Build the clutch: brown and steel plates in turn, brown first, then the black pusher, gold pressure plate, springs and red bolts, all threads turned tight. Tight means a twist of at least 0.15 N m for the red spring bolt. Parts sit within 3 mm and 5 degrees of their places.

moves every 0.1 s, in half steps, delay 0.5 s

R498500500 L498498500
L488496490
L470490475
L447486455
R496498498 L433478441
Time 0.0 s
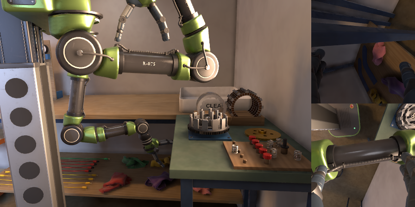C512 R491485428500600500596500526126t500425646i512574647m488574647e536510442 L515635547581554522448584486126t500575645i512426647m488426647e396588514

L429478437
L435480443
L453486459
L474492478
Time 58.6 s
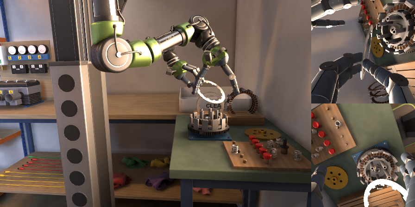C512 R553532451499599489411504545126t500425646i512574647m488574647e467498419 L545529489567541439482590541000t500506644i512493646m488493646e432482548

hold
hold
hold
hold
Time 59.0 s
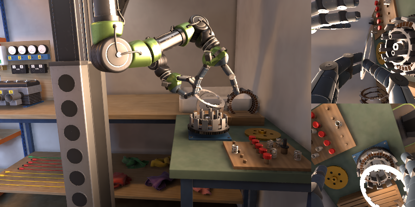C512 R553532451499599489411504545126t500425646i512574647m488574647e467498419 L541537482577521439486598516000t500506644i512493646m488493646e437480563

L498516496500496502500
L499534494500492502500
L499546494500492502500
L501544496
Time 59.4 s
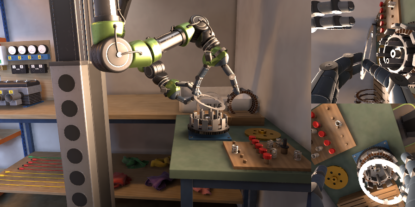C512 R553532451499599489411504545126t500425646i512574647m488574647e467498419 L541541480579515440488599509000t500506644i512493646m488493646e442481567

L500538498500498502500t500479488i500521489m500522488
L498532498
L498520498
hold
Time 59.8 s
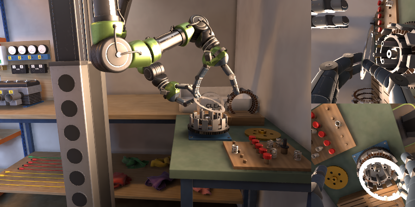C512 R552532451499599489411504545126t500425646i512574647m488574647e467498419 L540544479580516442487599509000t500506644i512493646m488493646e445482568

hold
hold
L498498500505500507500t500484492i500516492m500517492
L494496503512498517500t500494498i500506498m500506498
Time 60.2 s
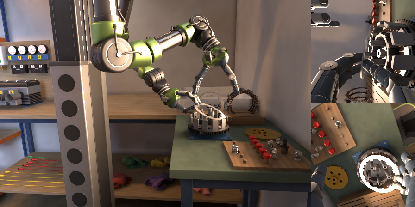C512 R553532451499599489411504545126t500425646i512574647m488574647e467498419 L541551479581517443486599508000t500506644i512493646m488493646e449484567

L491496505519498526500t500501500i500499500m500499500
L487498508524500531500t500502500i500498500m500498500
L483502510525500535500t500503499i500497499m500497499
L481506511525500537500t500503499i500496499m500496499
L483512508525500537500t500510500i500491500m500491500
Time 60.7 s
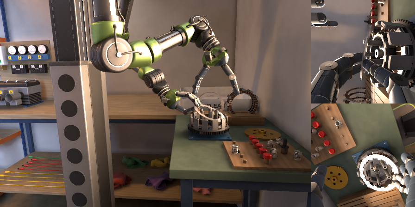C512 R553532451499599489411504545126t500425646i512574647m488574647e467498419 L541552479581518444485598509000t500506644i512493646m488493646e449484567

L489518506524500533500t500511500
L494514501517500524500t500507501
L496508501
hold
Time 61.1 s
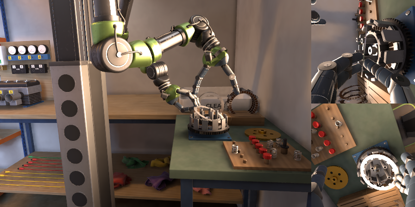C512 R553532451499599489411504545126t500425646i512574647m488574647e467498419 L539552481576539448468592521001t500509645i512491647m488491647e448484566

Lt500504502
Lt500505502
L498500500502502500500t500506502
L503496508510510501500t500507502
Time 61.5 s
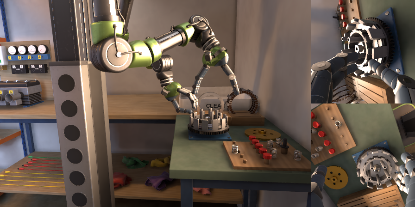C512 R553532451499599489411504545126t500425646i512574647m488574647e467498419 L537555482566560455451580533017t500517644i512483647m488483647e450487561

L510488515518518502500t500507502
L525478521527524503500t500502501
L536472528529528504500t500498499
L549468532531530504500
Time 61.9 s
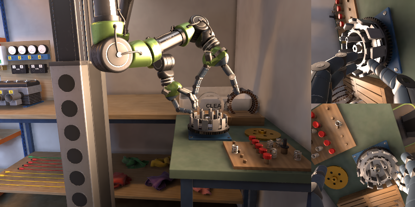C512 R553532451499599489411504545126t500425646i512574647m488574647e467498419 L536555482565561455449579534017t500516644i512482647m488482647e450487560

L557464537531530504500
L567462538533530504500
L574460541533530504500
L580460542533530504500
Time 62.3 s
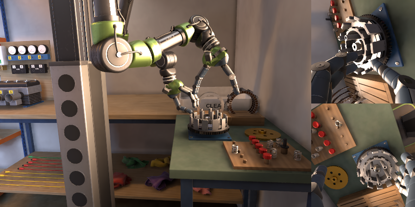C512 R553532451499599489411504545126t500425646i512574647m488574647e467498419 L538554484560566455452575546023t500522646i512482647m488482647e449488557

L586460541531530504500
L590460541531528504500
L592462540533528504500
L590466539533530504500
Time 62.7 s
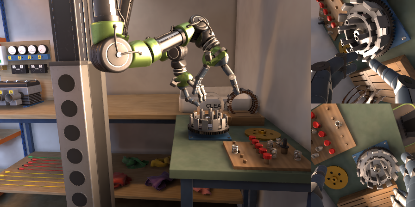C512 R553532451499599489411504545126t500425646i512574647m488574647e467498419 L547548491550576458460563567021t500520645i512482647m488482647e452492546

L589468537533530504500
L585474533533530504500
L583478530533530502500
L576486526533530502500
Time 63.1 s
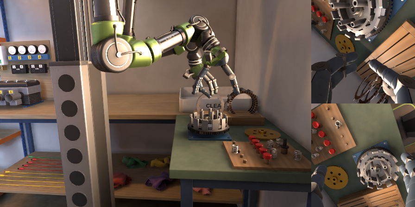C512 R553532451499599489411504545126t500425646i512574647m488574647e467498419 L562541498541584465473548583021t500520645i512482647m488482647e465497535

L570492523531528502500
L559500517531528504500
L548504510527526503500
L529504504518518502500
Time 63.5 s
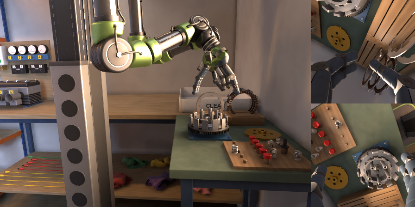C512 R553532451499599489411504545126t500425646i512574647m488574647e467498419 L578536505533591475488530595021t500520645i512482647m488482647e482498529

hold
hold
hold
L502518500502498500500t500496500i500504500m500504500
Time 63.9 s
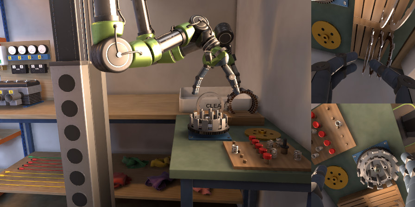C512 R553532451499599489411504545126t500425646i512574647m488574647e467498419 L591535510527595487505512599021t500520645i512482647m488482647e494497525

L506536497502500502500t500497499i500503499m500503499
L510544497t500489496i500509497m500509497
L508538497t500498499i500502499m500502499
L504524499t500491497i500507498m500507498
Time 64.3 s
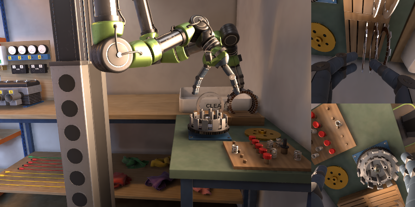C512 R553532451499599489411504545126t500425646i512574647m488574647e467498419 L595535510526596493513504599021t500520645i512482647m488482647e498497523

Lt500503503i500498502m500498502
L498502500t500497500i500503500m500503500
Lt500505503i500496502m500497502
hold
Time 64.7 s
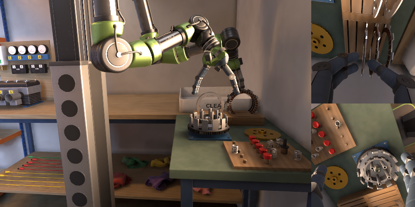C512 R553532451499599489411504545126t500425646i512574647m488574647e467498419 L596540510525597494513503599012t500515644i512486646m488486646e499497523

Lt500499501i500502501m500502501
Lt500496500i500504500m500505500
Lt500496500i500505500
Lt500496500i500505500m500505500
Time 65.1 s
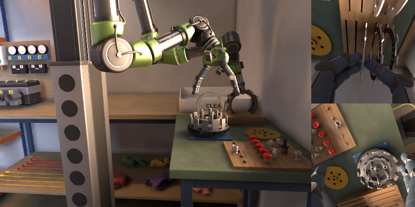C512 R553532451499599489411504545126t500425646i512574647m488574647e467498419 L597543510525597494513503599006t500512644i512489646m488489646e499497523

Lt500501500i500505500m500501500
Lt500495498i500504498m500504498
Lt500485492i500510494m500511494
Lt500476487i500516491m500517491
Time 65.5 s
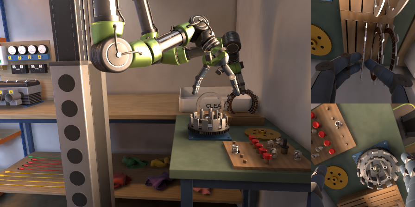C512 R553532451499599489411504545126t500425646i512574647m488574647e467498419 L597543510525597494513503599005t500511645i512489647m488490647e499497523

Lt500476486i500518491m500518491
Lm500518491
L498492500t500478487i500518491
L498464500m500519490
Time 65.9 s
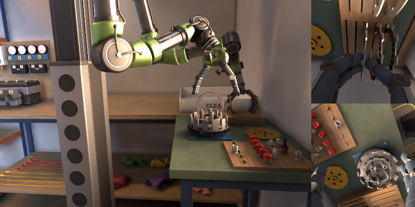C512 R553532451499599489411504545126t500425646i512574647m488574647e467498419 L597543510525597494513503599001t500510646i512493647m488492647e499497523

L496434499500498500500
L492418497494496499500
L483422494486494500500
L475450491475492497500
L466476486465488496500
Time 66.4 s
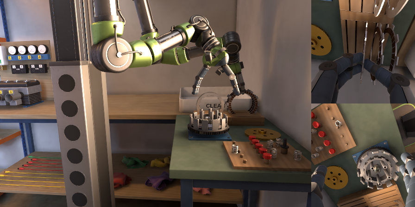C512 R553532451499599489411504545126t500425646i512574647m488574647e467498419 L597543510525597494513503599000t500507644i512493646m488493646e499497523

L459496483459486497500
L457502481457484496500
L457504479457484496500
L455504480457484496500
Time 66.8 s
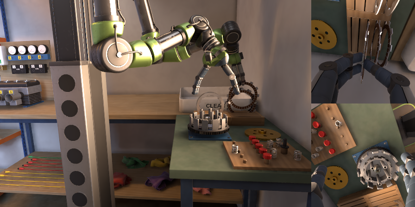C512 R553532451499599489411504545126t500425646i512574647m488574647e467498419 L596531510525596491511506599000t500507644i512493646m488493646e500496523

L455502478457484496500
L453504478457484496500
L451504476457484496500
L446506475457486496500
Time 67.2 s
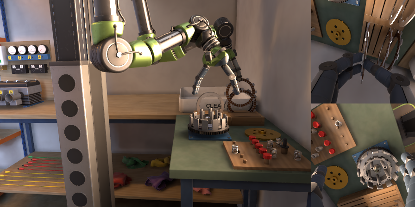C512 R553532451499599489411504545126t500425646i512574647m488574647e467498419 L590529506529592472504528596000t500507644i512493646m488493646e493498526

L444508473457486496500
L440512472457484496500
L436514470457484496500
L431518469457484496500
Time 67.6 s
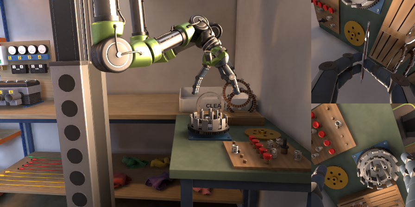C512 R553532451499599489411504545126t500425646i512574647m488574647e467498419 L583529502535581453496552585000t500507644i512493646m488493646e482498529

L425522465457486494500
L421528464455484494500
L412532461455484494500
L408536460457484496500
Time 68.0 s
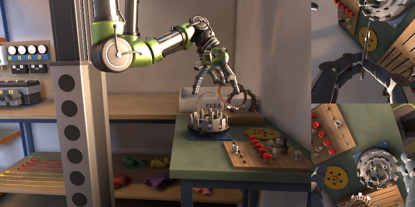C512 R553532451499599489411504545126t500425646i512574647m488574647e467498419 L574531497542565437490572569000t500507644i512493646m488493646e467497530

L408538460461486495500
L417536464465488496500
L443526477
hold
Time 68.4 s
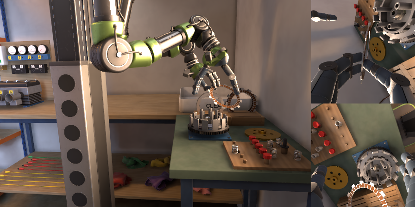C512 R553532451499599489411504545126t500425646i512574647m488574647e467498419 L561534491551546427487588546000t500507644i512493646m488493646e449493532

L494502497498500498500
hold
hold
L500518498498500500500t500479488i500519490
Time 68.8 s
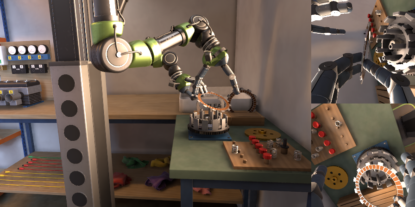C512 R553532451499599489411504545126t500425646i512574647m488574647e467498419 L546540484559526423487597522000t500507644i512493646m488493646e434485537

L499534496498498498500
L499544496
L500542498
L500538498
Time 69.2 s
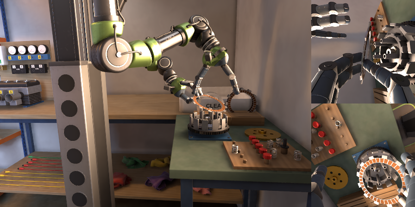C512 R553532451499599489411504545126t500425646i512574647m488574647e467498419 L543542483560522423487598518000t500507644i512493646m488493646e432484539

L500532500
L498520498
hold
hold
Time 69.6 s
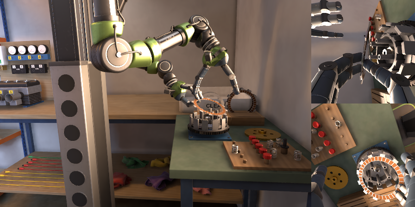C512 R553532451499599489411504545126t500425646i512574647m488574647e467498419 L543546482561521423488598517000t500507644i512493646m488493646e433485539

hold
L498500500509500507500t500484492i500515493m500515493
L494498503518500512500t500495498i500505498m500505498
L491498507525500519500t500501500i500499500m500499500
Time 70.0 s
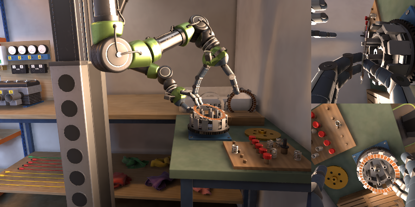C512 R552532451499599489411504545126t500425646i512574647m488574647e467498419 L543552482561520423488598516000t500507644i512493646m488493646e435486539

L489500511529500524500t500502500i500498500m500498500
L490502513532498526500t500502500i500497500m500497500
L492504513534498526500t500503500i500496500m500496500
L493510511534500526500t500509500i500492500m500492500
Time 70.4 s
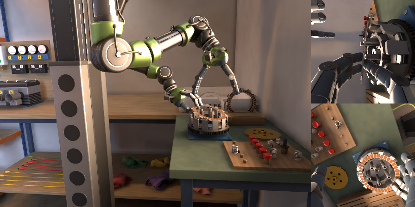C512 R552532451499599489411504545126t500425646i512574647m488574647e467498419 L543552483560523424486597519000t500507644i512493646m488493646e435486539

L495514507531500524500
L497510504522500517500t500506501i500494500m500494500
hold
Lt500506502
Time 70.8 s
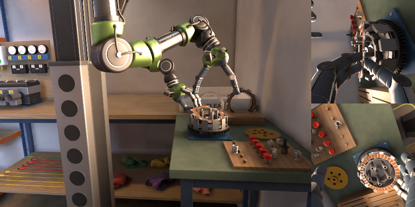C512 R553532451499599489411504545126t500425646i512574647m488574647e467498419 L541553484556544430473590535003t500510645i512490646m488490646e436486543

Lt500507502
Lt500508503
L499502504502502500500t500509503
L511488525512508500500t500510503
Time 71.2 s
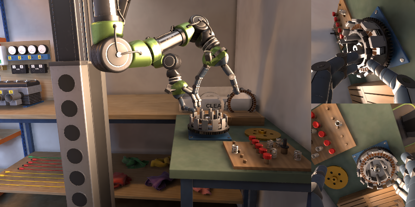C512 R553532451499599489411504545126t500425646i512574647m488574647e467498419 L540555486549562439462578549015t500515644i512483646m488483646e442488546

L523470550522516499500t500510503
L533454566530520498500t500504501
L533450570536524499500t500497499
L531452565538524499500
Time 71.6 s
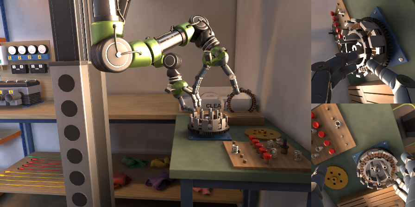C512 R553532451499599489411504545126t500425646i512574647m488574647e467498419 L540555486549563439461578550016t500515644i512482646m488482646e443489546

L528456559540526499500
L525460551540526497500
L524464545540526497500t500499500
L521470540538526499500
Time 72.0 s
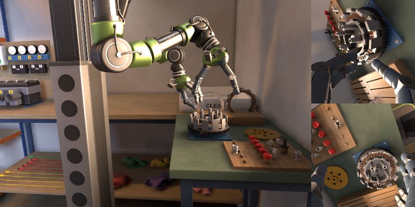C512 R553532451499599489411504545126t500425646i512574647m488574647e467498419 L544550495544570444467570563025t500524647i512482646m488482646e443490542

L519474538538524499500
L519480534538524499500
L518484530540526497500
L519490526540526497500
